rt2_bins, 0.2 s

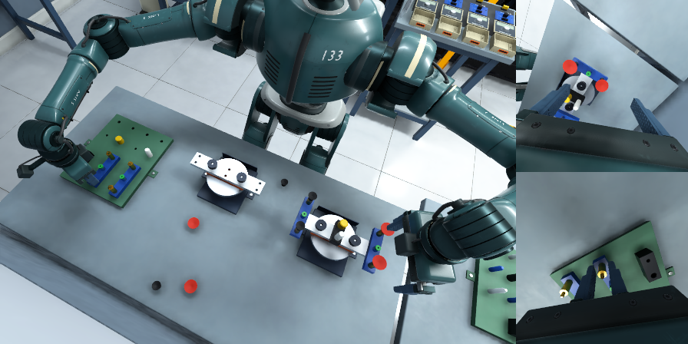R 516 -426 48, -1 -1 -100, -26 -96 1, 23. L 407 346 216, -1 1 -100, 94 33 -1, 110. Base. Camera 629 108 757, -44 -15 -89, -43 90 6

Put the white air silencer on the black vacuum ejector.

0 127 128 141 128 128 128 201 128 128 128 128 128 128 0 128 128 128
